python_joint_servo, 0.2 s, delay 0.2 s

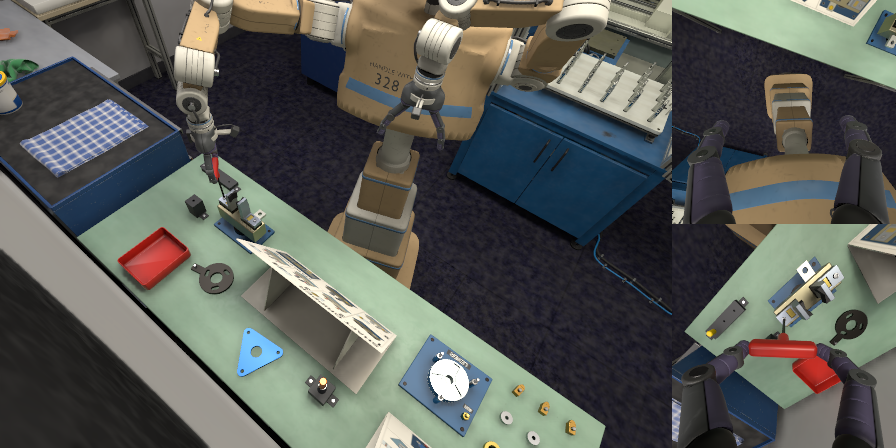R joints 116 51 -125 83 -78 17 92, 412 -458 247, 0 -1 -100, 89 45 -1, 73, tips 0 -47 146, 0 43 147. L joints 140 0 -99 102 -68 47 -73, 281 38 416, 0 0 -100, 0 -100 0, 126, tips 0 75 146, 0 -74 147. Torso joints 657. Base. Camera 989 41 1004, -56 -13 -82, -31 95 6
right.servo_j([2.026, 0.888, -2.188, 1.441, -1.359, 0.301, 1.601])
right.gripper.move(0.073)
right.move_thumb(0.000, -0.047, 0.146)
right.move_index(0.000, 0.043, 0.147)
left.servo_j([2.444, 0.003, -1.727, 1.779, -1.191, 0.814, -1.273])
left.gripper.move(0.126)
left.move_thumb(0.000, 0.075, 0.146)
left.move_index(0.000, -0.074, 0.147)
torso.move(0.657)
base.move(0.000, 0.000, 0.000)

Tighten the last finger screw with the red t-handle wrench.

right.servo_j([2.022, 0.884, -2.192, 1.427, -1.358, 0.313, 2.124])
right.gripper.move(0.058)
right.move_thumb(0.000, -0.014, 0.139)
right.move_index(0.000, -0.002, 0.133)
left.servo_j([2.441, 0.002, -1.727, 1.781, -1.190, 0.811, -1.270])
torso.move(0.658)
